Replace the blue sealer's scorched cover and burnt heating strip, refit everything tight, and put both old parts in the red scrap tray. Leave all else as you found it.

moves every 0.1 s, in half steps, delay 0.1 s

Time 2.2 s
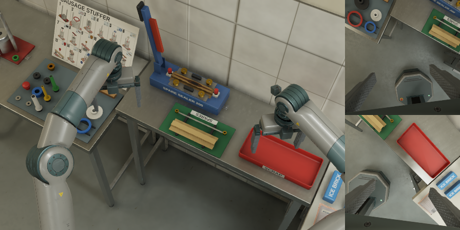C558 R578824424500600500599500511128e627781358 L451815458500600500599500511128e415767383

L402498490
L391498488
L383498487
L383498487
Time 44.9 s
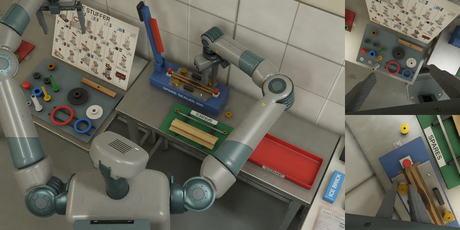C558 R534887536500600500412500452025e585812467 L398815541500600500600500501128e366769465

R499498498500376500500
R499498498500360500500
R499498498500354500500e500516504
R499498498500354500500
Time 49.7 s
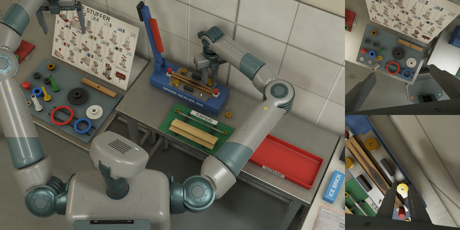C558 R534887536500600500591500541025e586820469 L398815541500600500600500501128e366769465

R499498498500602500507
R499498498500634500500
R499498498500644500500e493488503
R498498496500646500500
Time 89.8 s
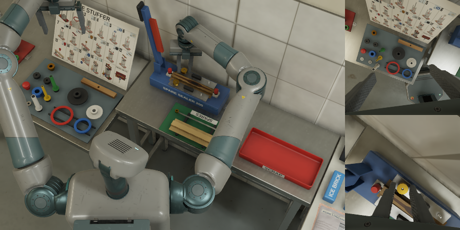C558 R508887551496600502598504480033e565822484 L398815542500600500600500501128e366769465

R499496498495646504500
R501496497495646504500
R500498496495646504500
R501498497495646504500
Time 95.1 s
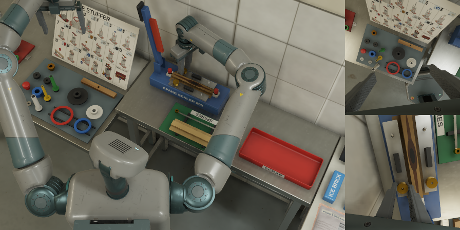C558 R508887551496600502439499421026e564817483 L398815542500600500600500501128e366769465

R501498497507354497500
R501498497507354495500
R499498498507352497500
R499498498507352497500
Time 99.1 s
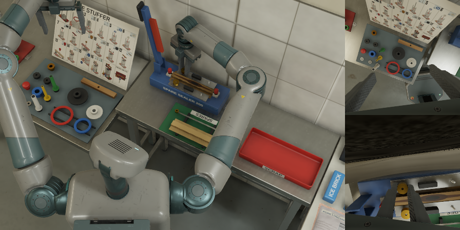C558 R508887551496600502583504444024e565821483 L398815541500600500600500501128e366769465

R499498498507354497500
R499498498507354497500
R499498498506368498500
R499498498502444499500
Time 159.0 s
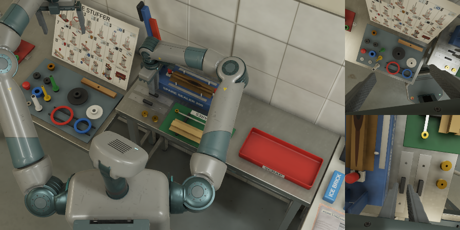C558 R478891531500600500451500413020e551811487 L398815542500600500600500501128e366769465

R592410481
R610428482
R619446488e585480449
R624470499
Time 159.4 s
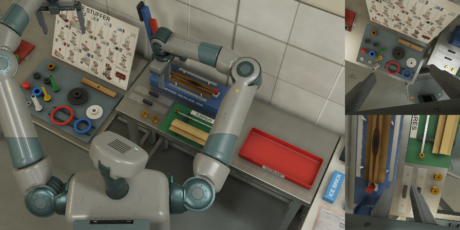C558 R492878529500600500451500413036e565805479 L398815541500600500600500501128e366769465

R620494512
R600524531
R572548546
R537562547
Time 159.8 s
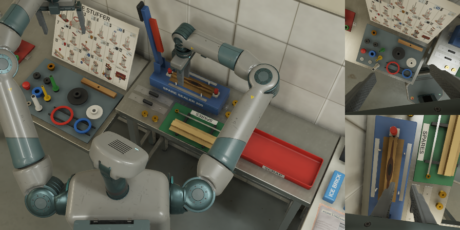C558 R511877531499600500451499413036e574808474 L398815541500600500600500501128e366769465

R514564538
R500552522
R499538509
R498524501
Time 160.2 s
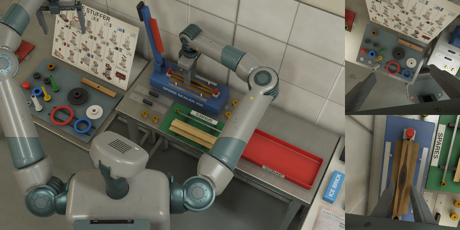C558 R514887537500600499451499413036e573814477 L398815542500600500600500501128e366769465

R499514498
R499508498
hold
hold
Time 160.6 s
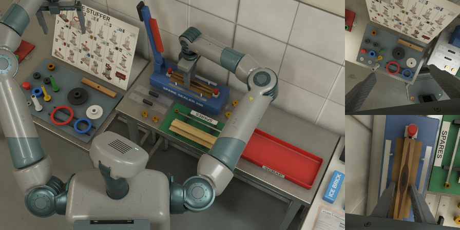C558 R514890538500600500451500413036e573815477 L398815541500600500600500501128e366769465

hold
R499498498502500499496
hold
R499498498500500500496
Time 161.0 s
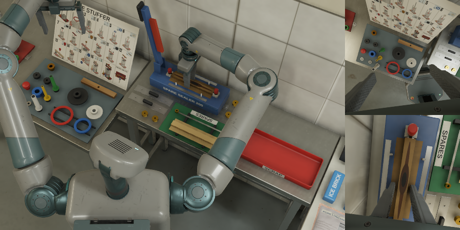C558 R514890538500600500451500413032e574815477 L398815541500600500600500501128e366769465

hold
R499498498500500500496
hold
R499498498500500500496
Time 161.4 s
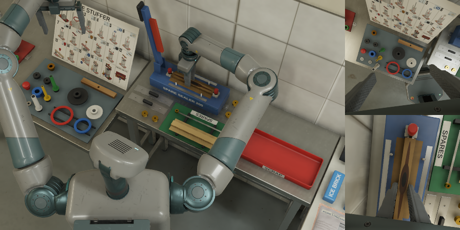C558 R514890538500600500451500413024e573815477 L398815542500600500600500501128e366769465

hold
R501498497500500500496
hold
hold
R499498498
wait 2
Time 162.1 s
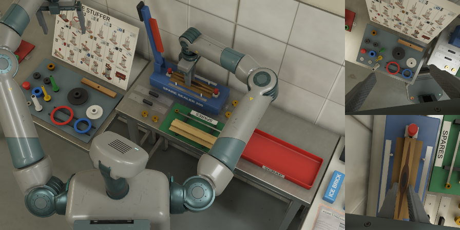C558 R514890538500600500451500413022e574815477 L398815542500600500600500501128e366769465

R499492498
R499486498
R499474498
R498464496
R498450496
R502442495e495468493
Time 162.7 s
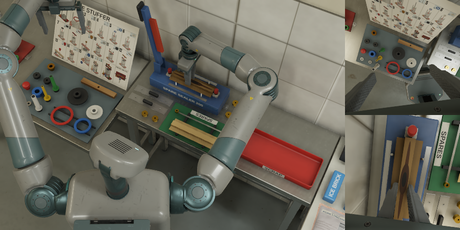C558 R514886538500600500451500413022e573813477 L398815542500600500600500501128e366769465

R514438481e508466483
R531442461
R554456433
R576474409
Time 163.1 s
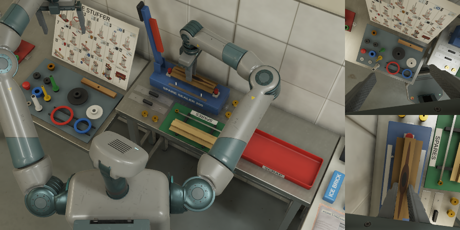C558 R516877534500600500451500413022e578807472 L398815542500600500600500501128e366769465

R591492392
R597502385
R597510385
R597514385
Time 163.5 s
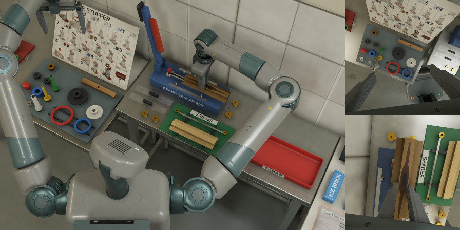C558 R531876518500600501451501413022e595810457 L398815541500600500600500501128e366769465

R597518385e588532391
R596522383
R594522384
R594524384
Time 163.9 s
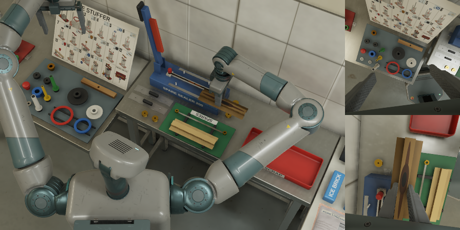C558 R547879500500600501451501413022e609816438 L398815541500600500600500501128e366769465

R595524386
R595524386499498498500
R594524384
R594522384
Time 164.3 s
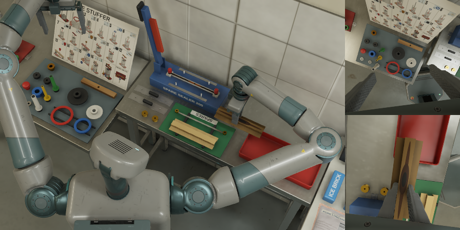C558 R562883482500600501451501413022e620827415 L398815541500600500600500501128e367769465

R593522387
R590520390
R580516403
R564512421
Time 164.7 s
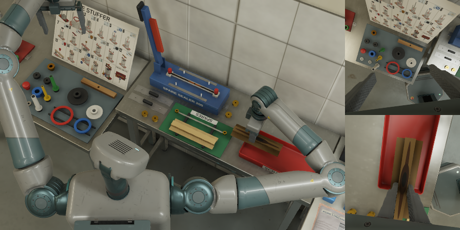C558 R577887464500600501451501413022e624840392 L398815541500600500600500501128e367769465

R542506450e497540442
R519502474
hold
hold
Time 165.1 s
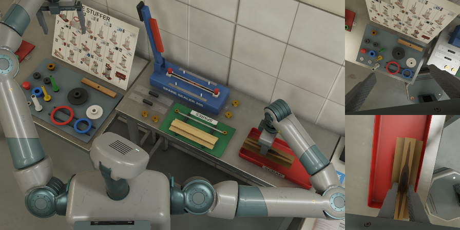C558 R584888456500600501451501413022e623845384 L398815541500600500600500501128e367769465

hold
hold
R517508488
R535518481
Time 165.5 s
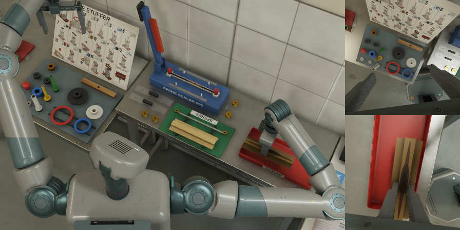C558 R585889455500600500451500413022e623845384 L398815541500600500600500501128e367769465

R543534478
R537542480500502500500
R521550487
R509552492
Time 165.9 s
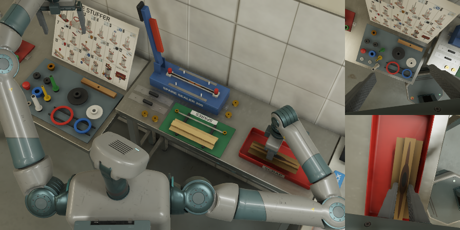C558 R591895452500600500451500413022e622849376 L398815541500600500600500501128e367769465

R501546497500500500500
R499536498
R499522498
R499512498500500500511
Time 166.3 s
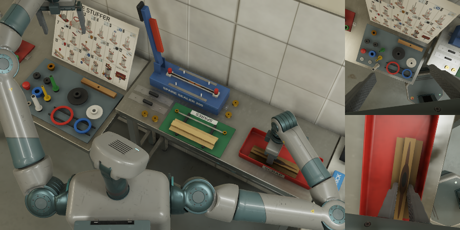C558 R591902452500600500451500413022e622850375 L398815541500600500600500501128e367769465

hold
hold
R497498499
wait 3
R497488499
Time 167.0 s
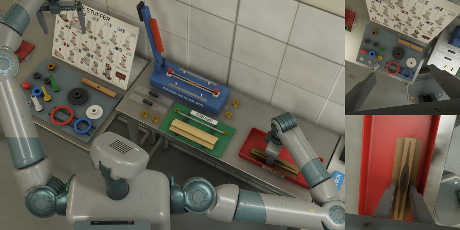C558 R591903452500600500451500413033e622850374 L398815541500600500600500501128e367769465

R497478499e501504508
R499460498
R497448499
R489438511
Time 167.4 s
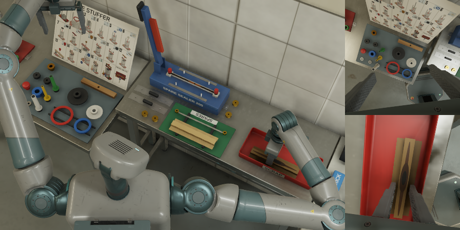C558 R592898452500600500451500413033e622850376 L398815541500600500600500501128e367769465

R477434527
R458434555
R440438578500500500494
R428446596
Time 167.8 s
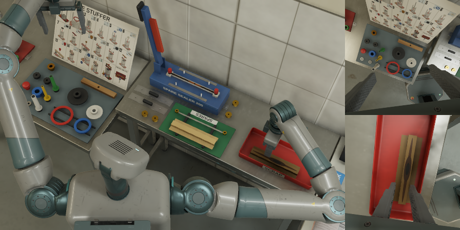C558 R586888460500600500451500413031e623843387 L398815541500600500600500501128e367769465

R420454604
R419462606
R415468608e473420635
R416472610
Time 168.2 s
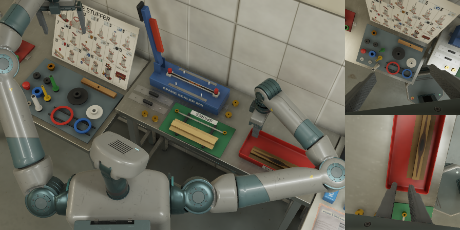C558 R574882477500600499451499413027e621830409 L398815542500600500600500501128e367769465

R416476610
R417478611
R415484612
R415486612
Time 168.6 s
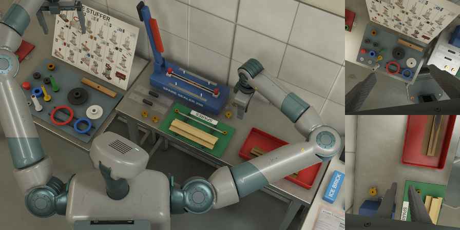C558 R561878495500600499451499413027e614819430 L398815542500600500600500501128e367769465

R415492612e429456619
R416496610
R420504604
R433514587
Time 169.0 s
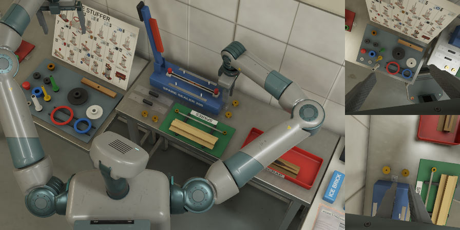C558 R547878513500600499451499413027e602813449 L398815542500600500600500501128e366769465

R450524567
R470530541
R486532517
R495528504
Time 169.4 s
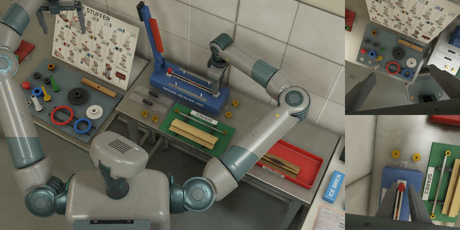C558 R541883522500600499451499413027e596814457 L398815542500600500600500501128e366769465

R497520499
R499512498
R499506498
R499502498
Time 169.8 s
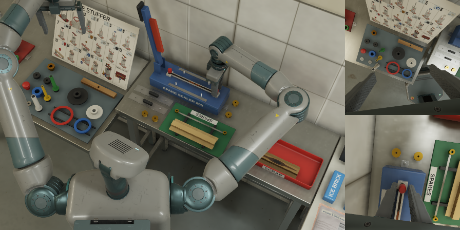C558 R541886522500600500451500413027e596815457 L398815541500600500600500501128e366769465

hold
hold
R499498498502502499481
hold
hold
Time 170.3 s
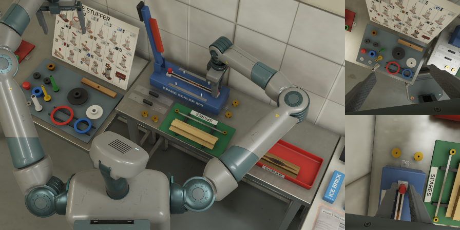C558 R541886522500600500450500413017e596815457 L398815541500600500600500501128e366769465

R499498498500500500500
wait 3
R499492498
R499486498
R499478498
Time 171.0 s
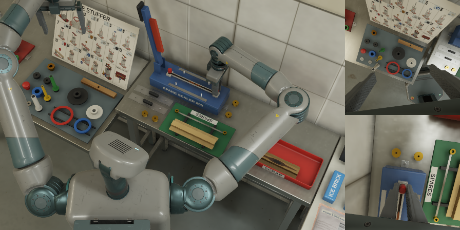C558 R541886522500600500450500413017e596815457 L398815542500600500600500501128e366769465

R499472498
R499466498
R498464496
R498480496e493488503
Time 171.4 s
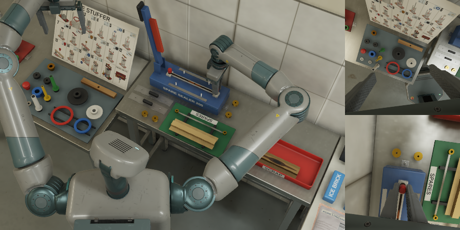C558 R541882522500600500450500413017e596814457 L398815541500600500600500501128e366769465

R497488499
hold
R497494499
hold
